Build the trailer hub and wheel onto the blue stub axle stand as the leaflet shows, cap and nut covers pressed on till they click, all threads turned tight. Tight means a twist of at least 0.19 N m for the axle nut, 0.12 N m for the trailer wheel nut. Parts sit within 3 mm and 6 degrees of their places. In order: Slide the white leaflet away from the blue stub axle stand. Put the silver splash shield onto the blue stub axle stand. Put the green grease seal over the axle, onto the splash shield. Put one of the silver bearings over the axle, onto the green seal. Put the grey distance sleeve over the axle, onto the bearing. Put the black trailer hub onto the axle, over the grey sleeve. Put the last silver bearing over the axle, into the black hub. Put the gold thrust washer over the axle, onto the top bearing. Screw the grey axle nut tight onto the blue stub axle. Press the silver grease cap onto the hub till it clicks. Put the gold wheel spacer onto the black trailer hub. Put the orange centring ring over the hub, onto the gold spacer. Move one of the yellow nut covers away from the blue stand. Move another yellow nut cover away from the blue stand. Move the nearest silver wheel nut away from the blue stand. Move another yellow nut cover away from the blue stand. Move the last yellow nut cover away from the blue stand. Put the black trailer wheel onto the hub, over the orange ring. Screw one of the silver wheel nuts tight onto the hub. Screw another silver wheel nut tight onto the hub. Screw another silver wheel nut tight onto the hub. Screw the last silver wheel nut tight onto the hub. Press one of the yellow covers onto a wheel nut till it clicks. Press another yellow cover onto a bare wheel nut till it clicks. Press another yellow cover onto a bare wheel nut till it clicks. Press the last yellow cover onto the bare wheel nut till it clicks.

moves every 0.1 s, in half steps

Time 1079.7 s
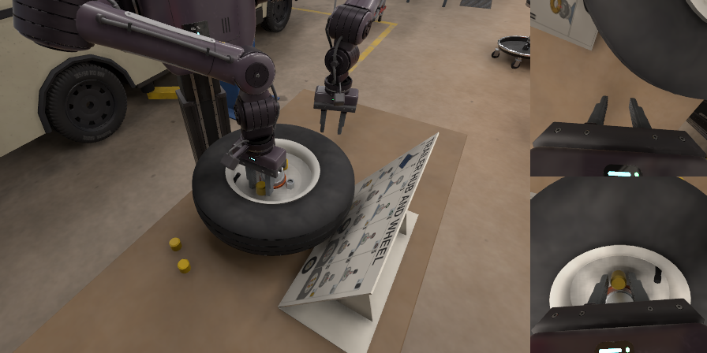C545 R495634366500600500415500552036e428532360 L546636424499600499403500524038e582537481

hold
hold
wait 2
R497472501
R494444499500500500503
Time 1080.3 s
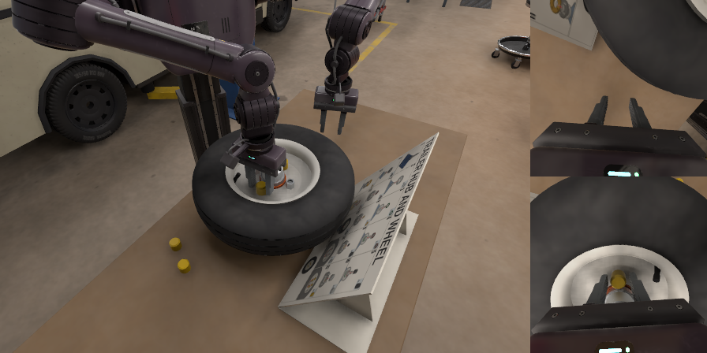C545 R495632366500600500415500552038e427531361 L546636423499600499403500524038e582537481

R482430492500498500500
R465430480500496500506e459456503
R439434464500494500500
R415444446500490500504
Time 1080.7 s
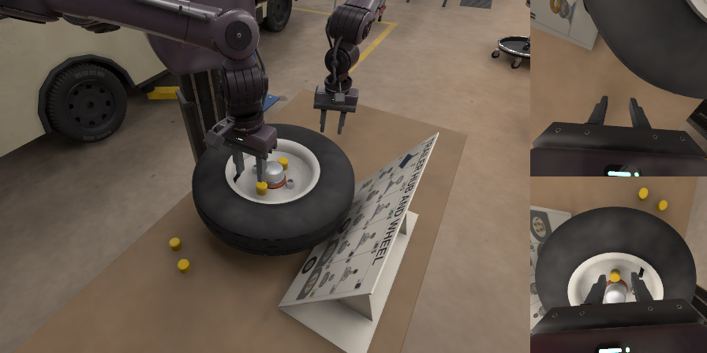C545 R488617361500600499413501550044e417522361 L546636424499600499403500524038e582537481

R399460437500490500500
R396478433500490500500
R398504434500490500500e421500506
R401530438499492502500e434512505
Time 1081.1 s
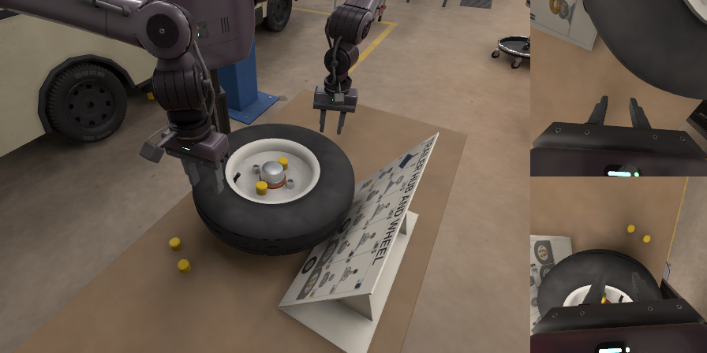C545 R466612347501600500409501542048e396519362 L545636423499600499403500524038e582537481

R415560446499492502500e450528499
R429586457500490500500e464544492
R445604466500490500500e481564485
R461614476500492500500e490578482
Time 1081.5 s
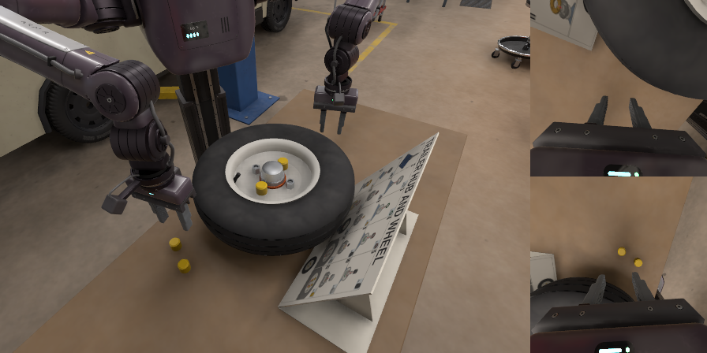C545 R450630336500600500407500536048e387529361 L545636423499600499403500524038e582537481

R475614487500492500500e503576484
R485604493497492501500
R494578499497494501500
R499550502498496499500
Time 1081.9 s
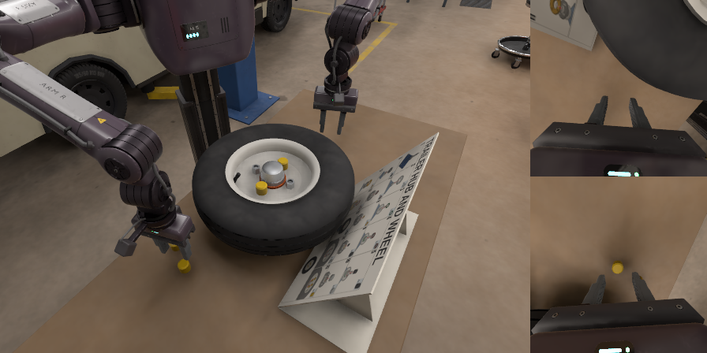C545 R446652334499600500405499531048e389542358 L545636423500600499403500524038e582537481

R501524503
hold
R499498502
hold
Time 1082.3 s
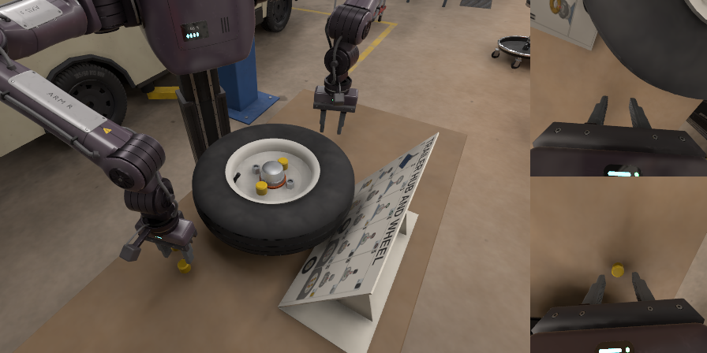C545 R447655334500600500405500530048e389544358 L545636424500600499403500524038e582537481

hold
hold
hold
R501496503
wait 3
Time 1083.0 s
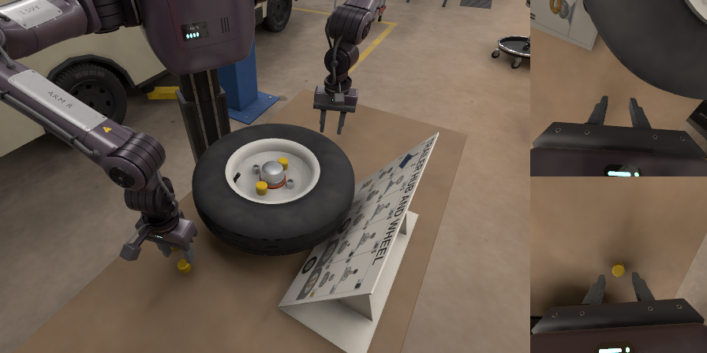C545 R447655334500600500405500530048e389544358 L545636423500600499403500524038e582537481

R499518502
R499536502
R499540502
R499536502e507536499
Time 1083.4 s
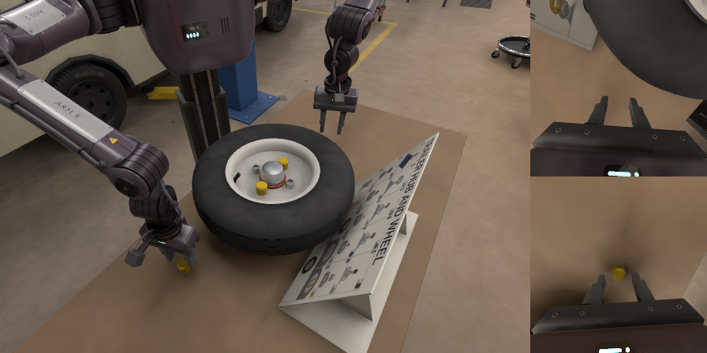C545 R447661334500600500405500530048e392547357 L545636423500600499403500524038e582537481

R499532502
R497526501
R500514500
hold
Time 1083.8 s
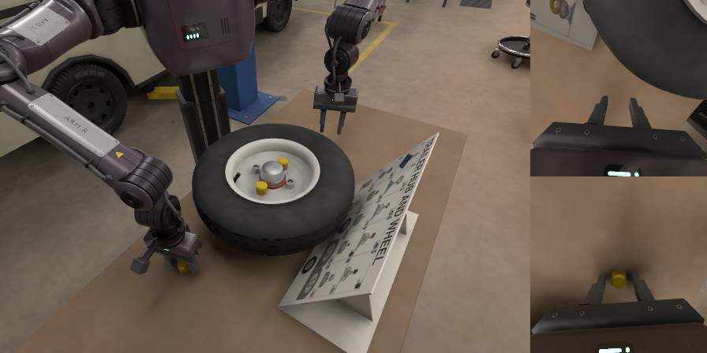C545 R447667334500600500405500530048e392552357 L545636423500600499403500524038e582537482

hold
R497498501500500500468
hold
hold
hold
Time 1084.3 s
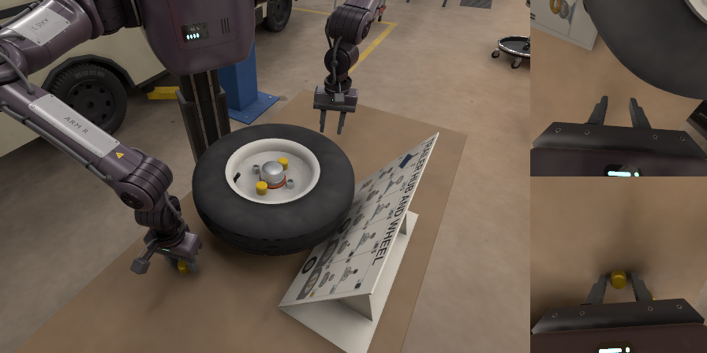C545 R447667334500600500405500530036e392552357 L545636423500600499403500524038e582537481

hold
hold
hold
hold
R499472502
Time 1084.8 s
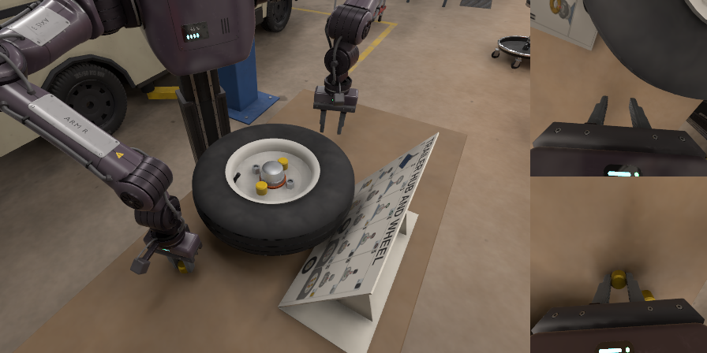C545 R447667334500600500405500530026e392552357 L545636423500600499403500524038e582537481

R499444502500496500500
R502414505500484500500
R506394511500474500500
R514384517500470500500e488438508
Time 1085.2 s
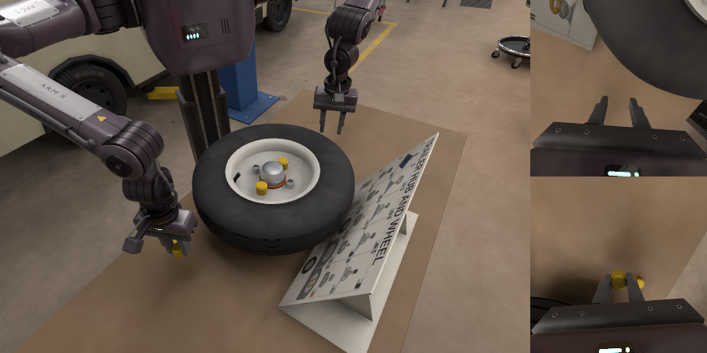C545 R448647335501600499401501517026e387543358 L545636423500600499403500524038e582537482

R519386526502468501500
R529392537502468501500
R540398547502468501500
R551408558500468500500
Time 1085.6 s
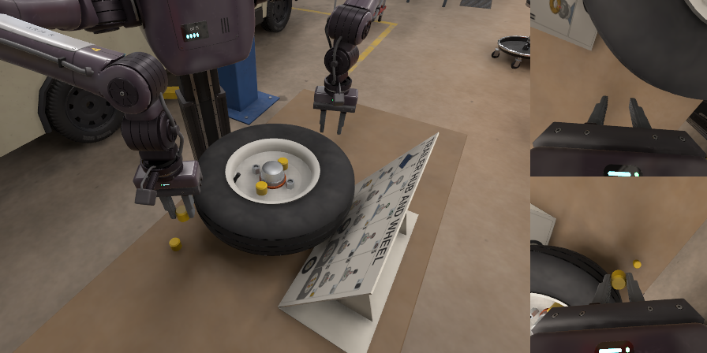C545 R456623344501600500400501492026e387532360 L545636423500600499403500524038e582537481

R558420566500468500500e543438506
R563434574502468501500e560436507
R569446580502468501500e568440511
R574462584500468500500e578454511
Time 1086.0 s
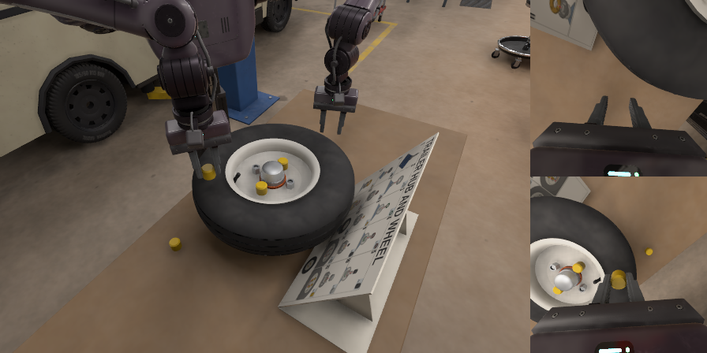C545 R470610360500600500405500468026e398518362 L545636424500600499403500524038e582537481

R577478587500468500500e584470509
R576496589501470498500e587488506
R571514585501470498500e589500507
R559532568501472498500
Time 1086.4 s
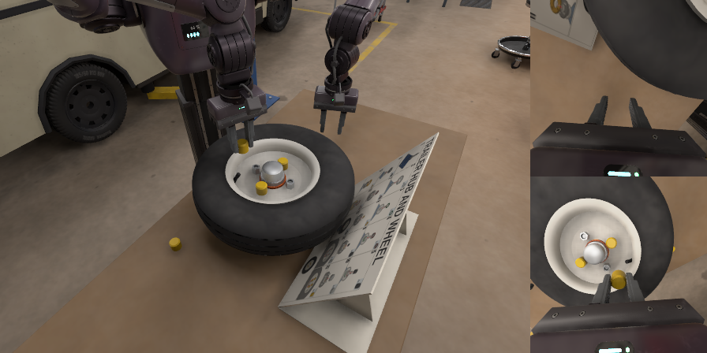C545 R487611379500600499415500447026e417514364 L546636424499600499403500524038e582537481

R543544550501478498500
R521556527501486498500
R502562510e525544489
R496554500500498500500e515544487
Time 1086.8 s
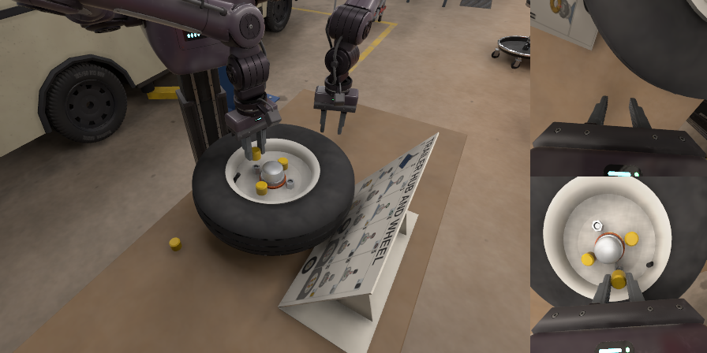C545 R491623384500600500420500440026e427521363 L546636424499600499403500524038e582537481

R496542500e514530493
R497522501
R499506502
hold
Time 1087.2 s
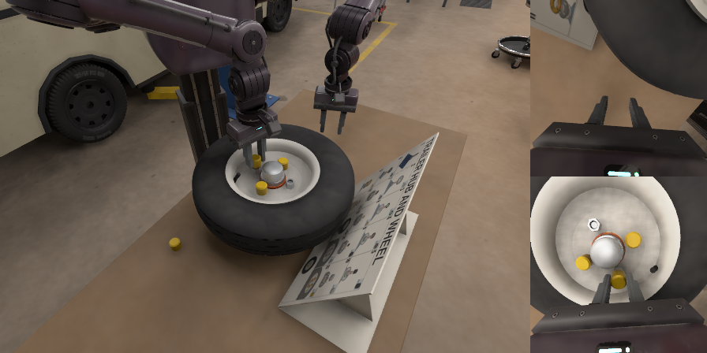C545 R492628384500600500420500439026e429525363 L546636424499600499403500524038e582537481

hold
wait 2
R496498500
R496498500
hold
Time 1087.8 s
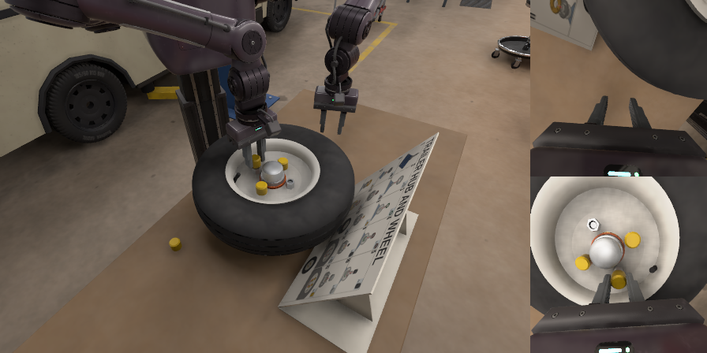C545 R491628383500600500420500439026e428525362 L546636424499600499403500524038e582537481

hold
R497504501
R497508501
R497514501
R497516501
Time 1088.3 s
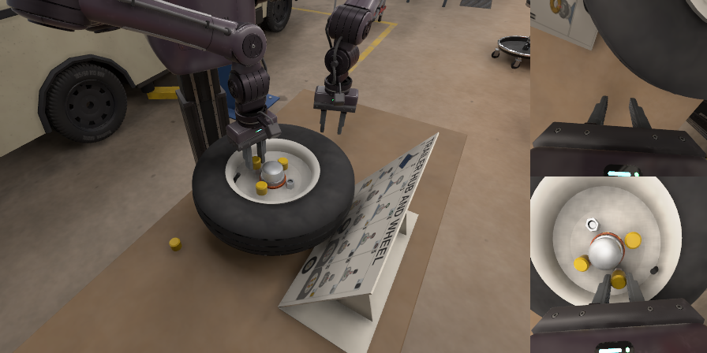C545 R491630383500600500420500439026e429526362 L546636424499600499403500524038e582537481

R497518501
R496518500
R496512500
R497508501
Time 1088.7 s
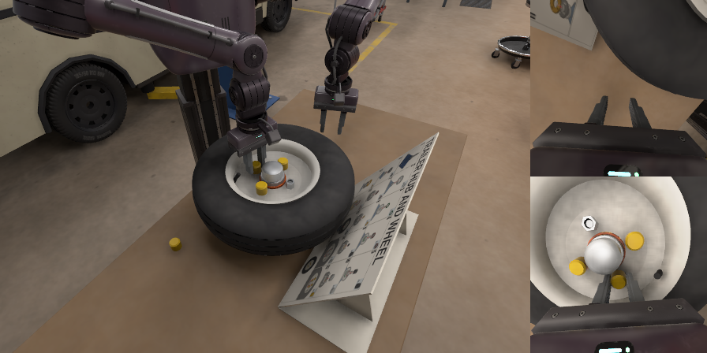C545 R491633383500600500420500439026e430528362 L546636424499600499403500524038e582537481

R497508501
R497510501
R496512500
R496516500
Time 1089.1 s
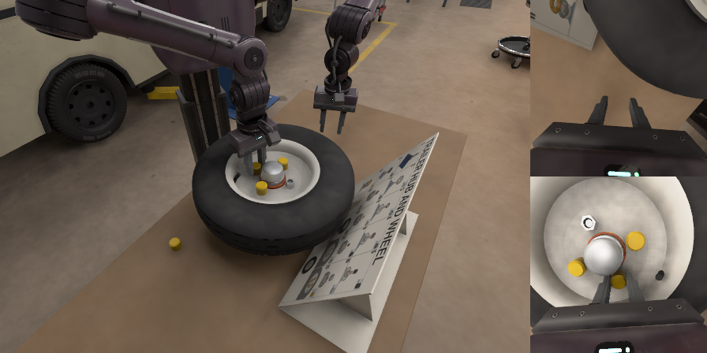C545 R491634383500600500421500439026e430529362 L545636424499600499403500524038e582537481

R496516500
hold
hold
R496506500
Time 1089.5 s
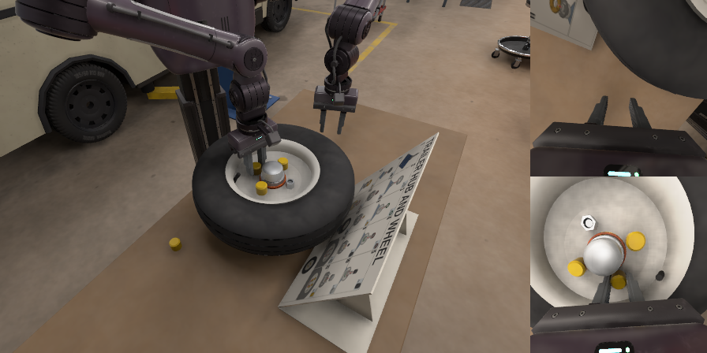C545 R491634383500600500421500439027e430529362 L545636424499600499403500524038e582537481

R496496500
R496494500
hold
hold
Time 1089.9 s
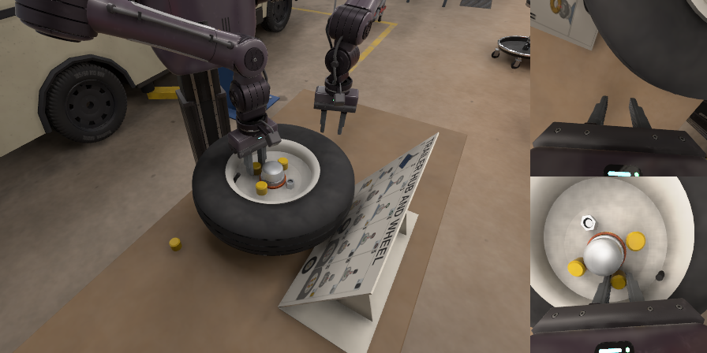C545 R491634383500600500421500439026e430529362 L546636424499600499403500524038e582537481

hold
R496494500500500500511
hold
hold
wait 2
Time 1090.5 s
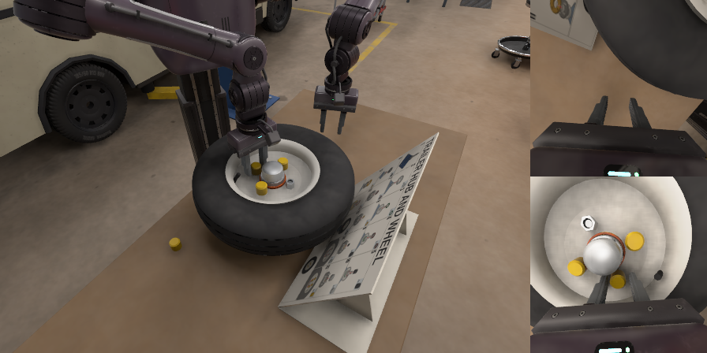C545 R491634383500600500421500439037e429529362 L545636424499600499403500524038e582537481

hold
hold
hold
hold
hold
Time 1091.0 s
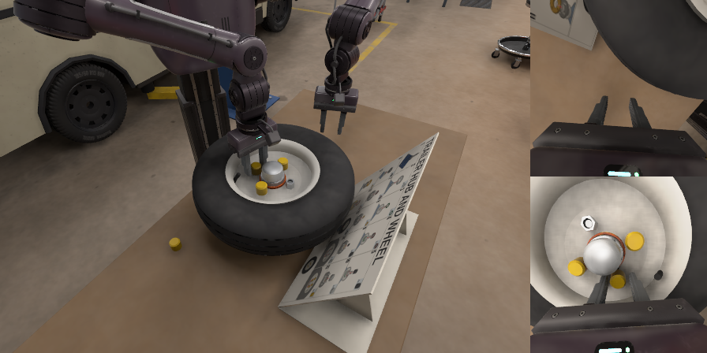C545 R491634383500600500421500439037e430529362 L546636424499600499403500524038e582537481

R498500504
hold
hold
hold
R497472501
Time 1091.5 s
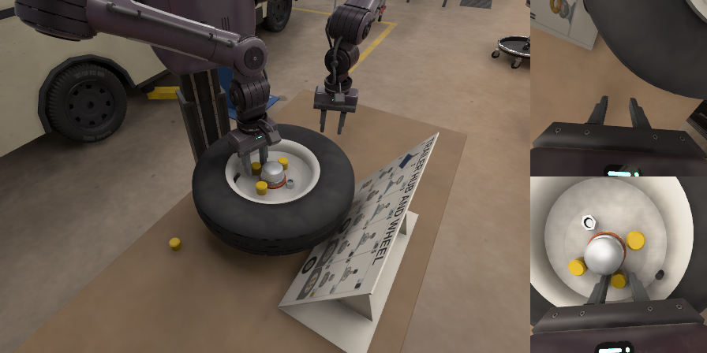C545 R491634384500600500421500439037e430529362 L546636424499600499403500524038e582537481

R496446500500502500503
R493430497500508500500
R482428492500516500506e467460505
R454432475500532500500
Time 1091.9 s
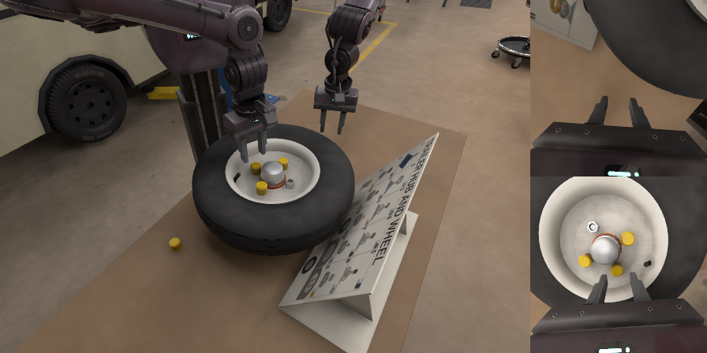C545 R490620383500600500417500444044e424521363 L546636424499600499403500524038e582537481

R429438457500548500500
R409452444500558500500e395480499
R400466440500562500504e394474511
R398482439500562500500e396490512
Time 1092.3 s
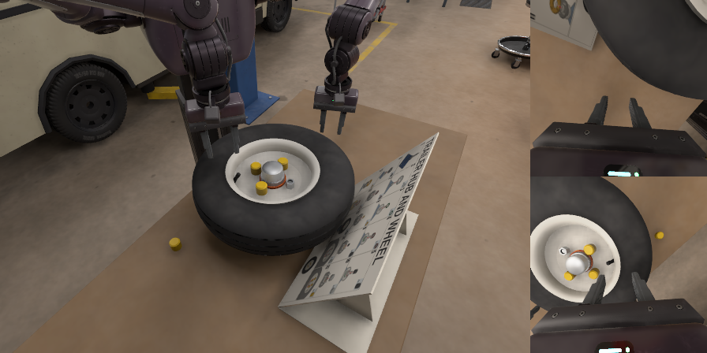C545 R475610373501600500403501477048e402516363 L545636423499600499403500524038e582537481

R398500439500560500500e401516510
R402526440501560503500e412534506
R407550443501560503500e425542506
R421574451499562502500e445548501
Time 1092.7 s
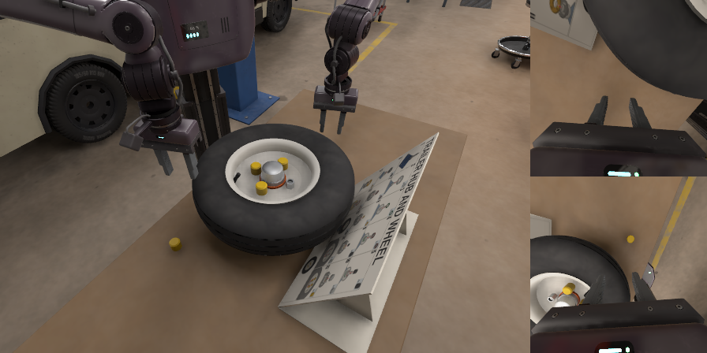C545 R451615358500600500404500529047e381522365 L545636424499600499403500524038e582537481

R436592462499562502500e467552496
R451604472500560500500
R467610481498560499500e492568488
R478610490497558501500e498578486
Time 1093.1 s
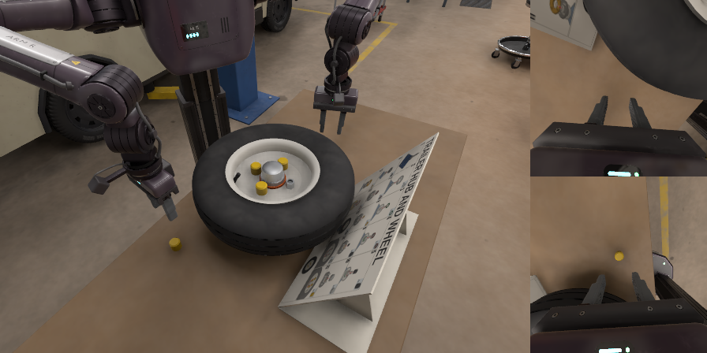C545 R440637351500600500428500569047e375535364 L545636423500600499403500524038e582537481

R487600494498552499500e508574488
R495576498498538499500e513550491
R499548502498526499500
R501522503
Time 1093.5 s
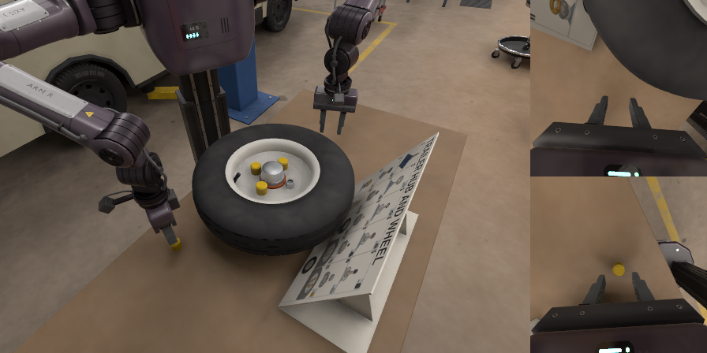C545 R438654350500600500452500588047e376546362 L545636423500600499403500524038e582537481

hold
R499498502500500500500
hold
R500500500
R502516501
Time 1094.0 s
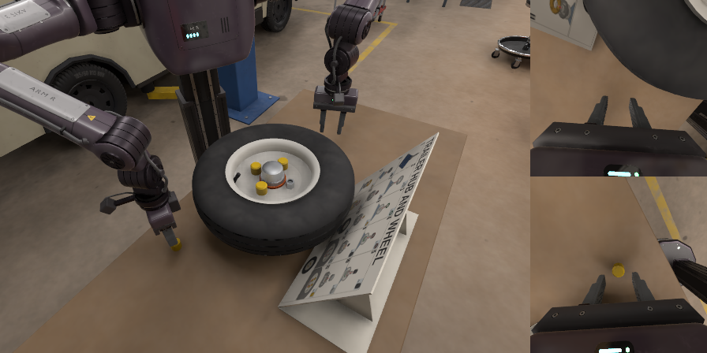C545 R438655350500600500454500589047e376547362 L545636423500600499403500524038e582537481

R501532503
R499538502
R501536503
R499532502
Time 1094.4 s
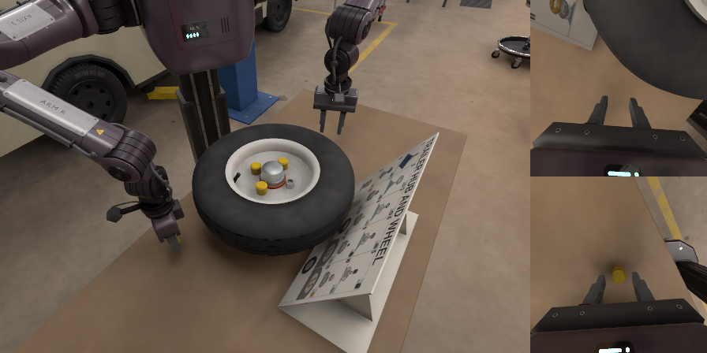C545 R439663350500600500454500589047e379551361 L545636423500600499403500524038e582537481

R499526502
R499514502
hold
hold
R499498502500500500468
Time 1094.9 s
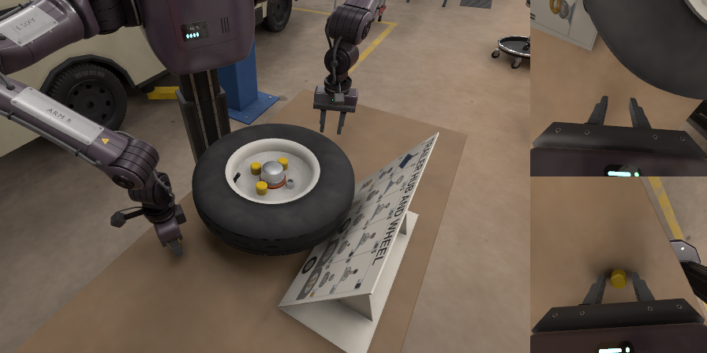C545 R439667350500600500454500589047e380553360 L545636423500600499403500524038e582537481

hold
hold
hold
hold
hold
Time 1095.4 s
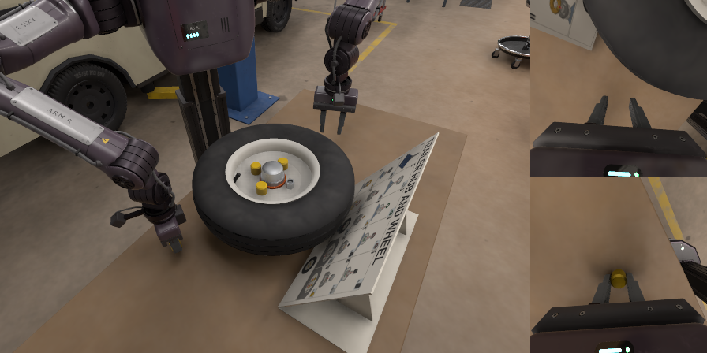C545 R439667350500600500454500589027e380552360 L545636423500600499403500524038e582537481

hold
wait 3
R499472502
R499442502500502500500
R501412503500510500500e481460507 Le500498496
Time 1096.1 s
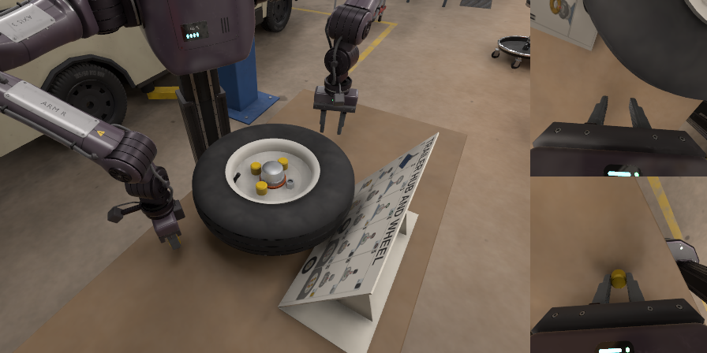C545 R439663350500600500454500589026e378550361 L545636423500600499403500524038e582537481

R506392505500516500500e481452509
R515382507500520500500e488452508
R523382508502522501500
R535384509502522501500e521446498
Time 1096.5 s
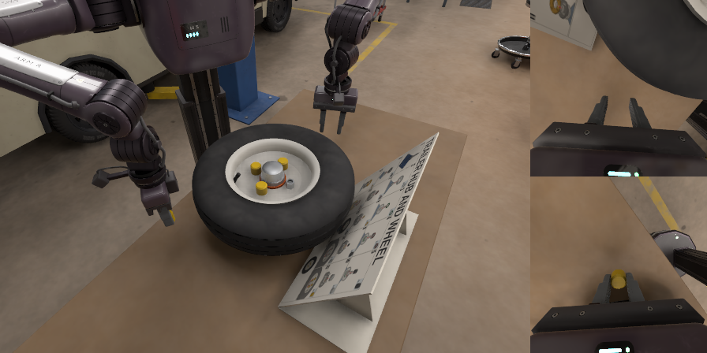C545 R442636351500600499467501594026e374540363 L545635424500600499403500524038e582537481

R549388513502520501500e541426497
R562396519502520501500e558416498
R573408524500520500500e570418501
R587422526500520500500e587426502
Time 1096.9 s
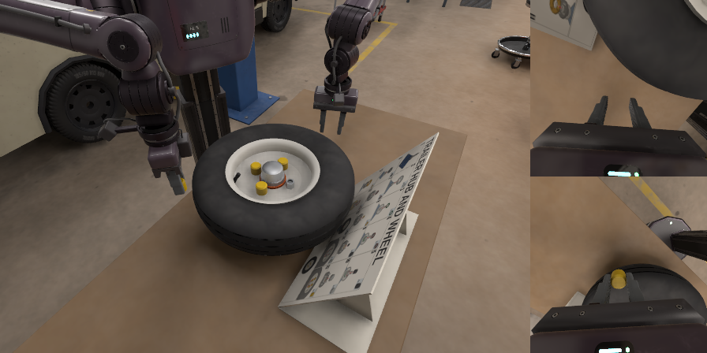C545 R455614354500600499482501598026e385523363 L545636423500600499403500524038e582537481

R597436528500522500500e598442502
R607456531500522500500e606456504
R611472532500520500500e611466511
R613488531501520498500e615484512
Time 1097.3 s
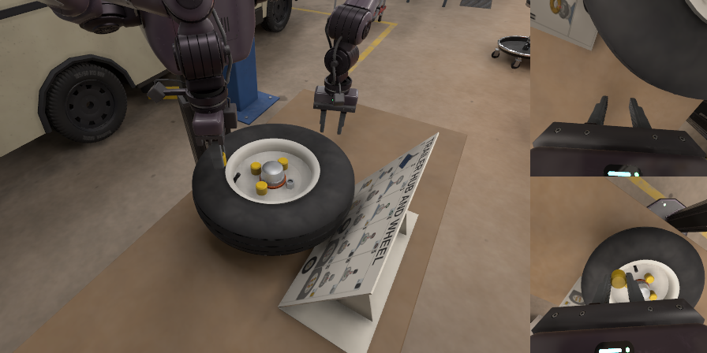C545 R478604360499600499499501600026e407512365 L546636423500600499403500524038e582537481

R613502531501520498500e611504511
R612520533501520498500e613522512
R604536532501520498500
R587548526498518499500
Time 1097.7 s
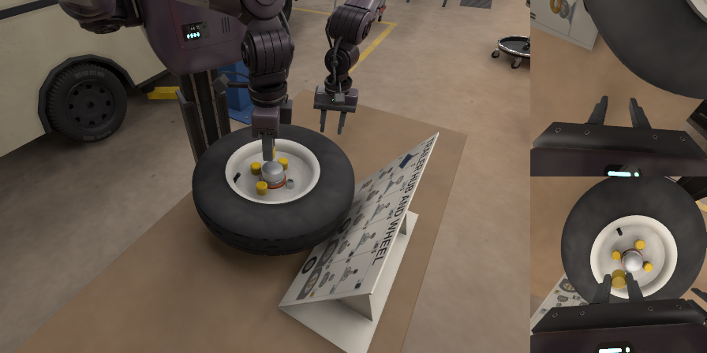C545 R503608367499600501514500599026e432515368 L546636424499600499403500524038e582537481

R564558518498516499500
R535566509499510497500
R508566501499506497500
R496556500
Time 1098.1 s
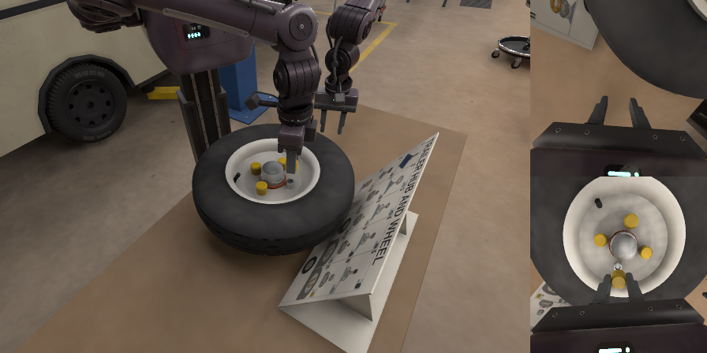C545 R513621370499600500523500597026e443525369 L546636424499600499403500524038e582537481

R494542499
R497524501
hold
hold
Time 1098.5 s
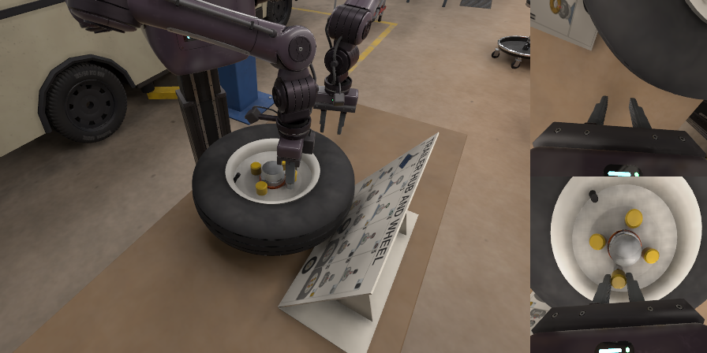C545 R513628370500600500523500597026e444529368 L546636424499600499403500524038e582537481

hold
hold
R496498500
R496498500
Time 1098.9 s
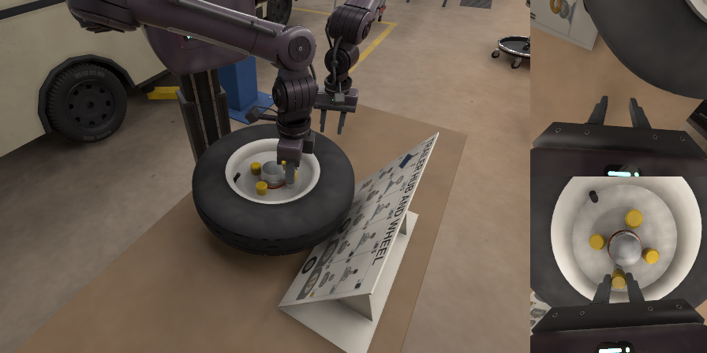C545 R513627370500600500523500597026e444529368 L546636424499600499403500524038e582537481

R496498500
R496498500
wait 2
R495504502
R495508502
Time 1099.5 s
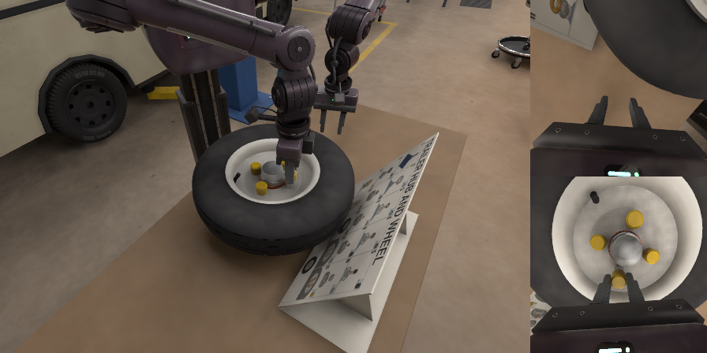C545 R512628370500600500523500597026e444529368 L546636424499600499403500524038e582537481

R495514502
R497516501
R497518501
R497518501
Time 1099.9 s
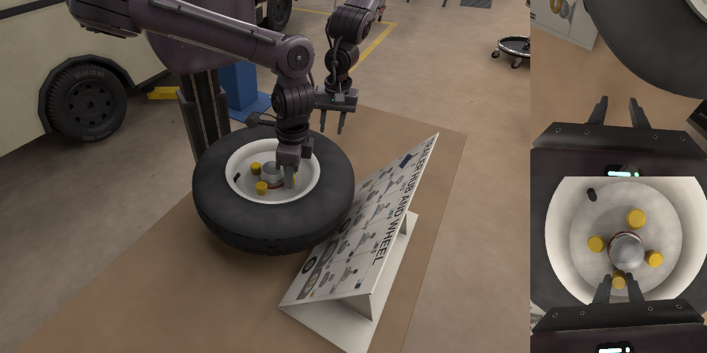C545 R512631370500600500523500597026e444531368 L546636424499600499403500524038e582537481

R497512501
R497508501
R496508500
R496508500
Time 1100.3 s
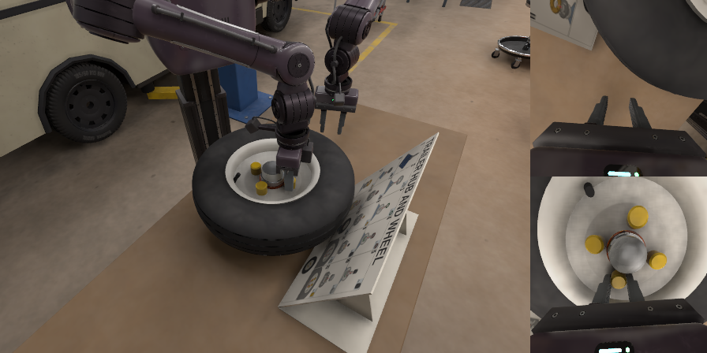C545 R512634370500600500523500597026e445532368 L546636424499600499403500524038e582537481

R496512500
R496516500
R496516500
hold
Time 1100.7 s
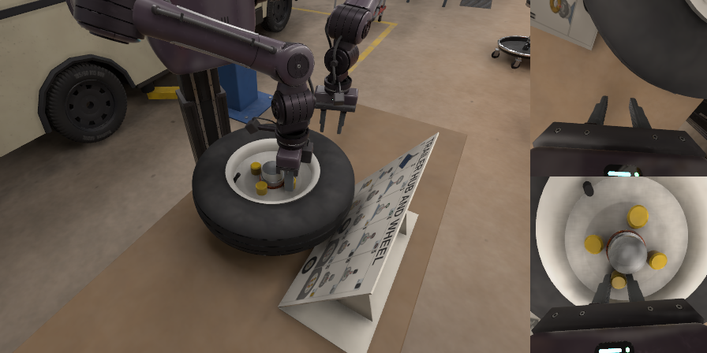C545 R513634370500600500523500597026e445533368 L545636424500600499403500524038e582537481

hold
R495504502
R495496502
R495494502
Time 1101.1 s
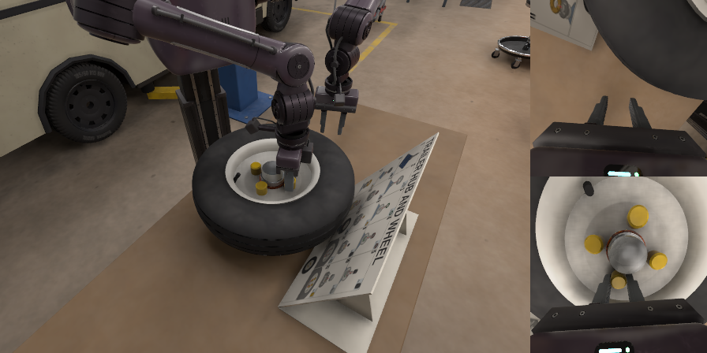C545 R513634370500600500523500597026e445533368 L546636423499600499403500524038e582537481

hold
hold
R496494500500500500512
hold
hold
